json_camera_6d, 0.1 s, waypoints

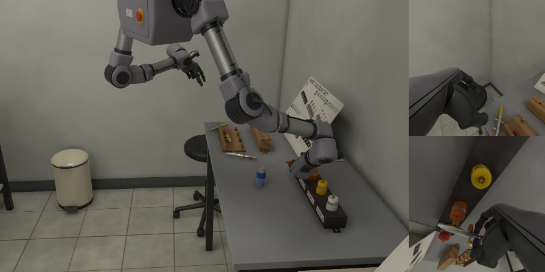R 359 96 1504, -7 -28 96, -28 93 25, 1, tips 15 34 108, 22 55 110, 5 45 63, -12 43 56, -28 40 51. L -13 -267 1957, 46 83 33, -11 41 -90, 28, tips 15 -17 125, 23 -76 126, 5 -43 74, -11 -40 66, -27 -38 59. Base. Camera 826, 1 -91 -42
{"right": {"position": [0.359, 0.096, 1.504], "rotation": [0.957, 0.252, 0.145, -0.282, 0.926, 0.253], "gripper": 0.001, "thumb": [0.015, 0.034, 0.108], "index": [0.022, 0.055, 0.110], "middle": [0.005, 0.045, 0.063], "ring": [-0.012, 0.043, 0.056], "little": [-0.028, 0.040, 0.051]}, "left": {"position": [-0.013, -0.267, 1.957], "rotation": [0.884, -0.377, -0.277, -0.106, 0.414, -0.904], "gripper": 0.028, "thumb": [0.015, -0.017, 0.125], "index": [0.023, -0.076, 0.126], "middle": [0.005, -0.043, 0.074], "ring": [-0.011, -0.040, 0.066], "little": [-0.027, -0.038, 0.059]}, "base": [0.000, 0.000, 0.000]}

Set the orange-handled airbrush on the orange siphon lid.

{"right": {"position": [0.359, 0.102, 1.507], "rotation": [0.957, 0.252, 0.144, -0.281, 0.925, 0.254], "gripper": 0.001, "thumb": [0.017, 0.041, 0.104], "index": [0.021, 0.046, 0.105], "middle": [0.005, 0.044, 0.063], "ring": [-0.012, 0.043, 0.056], "little": [-0.027, 0.040, 0.051]}, "left": {"position": [-0.013, -0.267, 1.957], "rotation": [0.885, -0.370, -0.281, -0.112, 0.416, -0.902], "gripper": 0.028, "thumb": [0.015, -0.017, 0.125], "index": [0.023, -0.076, 0.126], "middle": [0.005, -0.044, 0.073], "ring": [-0.011, -0.041, 0.066], "little": [-0.027, -0.038, 0.059]}, "base": [0.000, 0.000, 0.001]}
